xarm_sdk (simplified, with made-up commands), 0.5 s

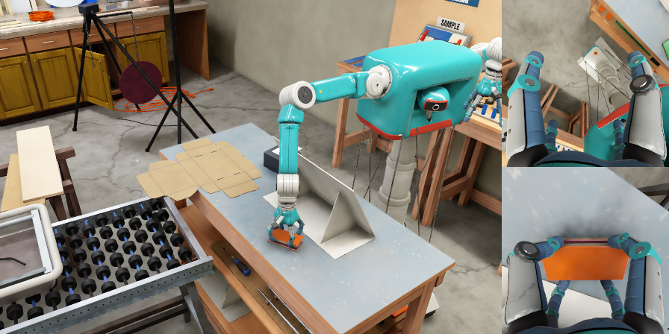R 220 -702 31, 1 1 -100, -99 16 -1, 74, tips 0 -45 123, 46 0 123, 0 42 123, -42 0 123. L 350 -53 416, 0 0 -100, 0 -100 0, 126, tips 0 73 123, 73 0 123, 0 -73 123, -73 0 123. Base. Camera 1237 -1320 1067, -76 36 -54, 43 90 0
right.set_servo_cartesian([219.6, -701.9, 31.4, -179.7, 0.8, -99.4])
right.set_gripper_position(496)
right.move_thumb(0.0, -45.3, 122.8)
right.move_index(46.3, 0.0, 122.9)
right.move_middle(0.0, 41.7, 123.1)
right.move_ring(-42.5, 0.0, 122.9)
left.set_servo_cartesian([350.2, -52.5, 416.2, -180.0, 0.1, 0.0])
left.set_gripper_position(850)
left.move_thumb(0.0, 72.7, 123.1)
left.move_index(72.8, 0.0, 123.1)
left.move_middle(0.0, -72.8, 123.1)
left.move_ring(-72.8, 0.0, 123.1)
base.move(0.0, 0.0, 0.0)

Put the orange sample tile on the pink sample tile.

right.set_servo_cartesian([220.0, -702.0, 17.9, -179.6, 0.7, -99.4])
right.set_gripper_position(395)
right.move_thumb(0.0, -24.6, 118.2)
right.move_index(13.3, -4.0, 114.9)
right.move_middle(3.0, 14.7, 116.1)
right.move_ring(-14.3, -4.0, 115.4)
left.set_servo_cartesian([350.3, -52.6, 416.4, -180.0, 0.1, 0.0])
